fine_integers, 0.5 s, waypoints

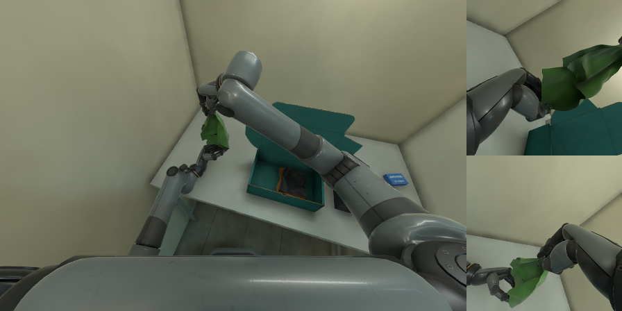R 555 85 331, 12 12 -99, 72 67 17, 0, tips 16 37 124, 24 50 125, 6 48 124, -14 43 56. L 546 45 142, 24 -95 19, -97 -22 10, 11, tips 17 -36 122, 25 -62 124, 6 -65 124, -14 -65 121. Base. Head 0 54. Camera 123 0 679, 58 0 -81, 0 -100 0
55471,8479,33123,12290,28144,2453,0,1614,3687,12364,2372,4989,12462,560,4823,12411,-1360,4329,5622,54604,4465,14219,12533,-8799,14040,1144,1745,-3575,12176,2492,-6230,12362,560,-6508,12368,-1423,-6541,12088,0,0,0,13,9487

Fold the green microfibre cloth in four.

55478,8469,33122,12292,28144,2454,0,1838,5438,11788,2264,4003,12046,560,4172,12098,-1338,4268,5657,54605,4460,14203,12543,-8798,14036,500,1665,-3786,12363,2483,-5672,12468,560,-5763,12468,-1386,-5634,12092,4,0,-4,10,9485
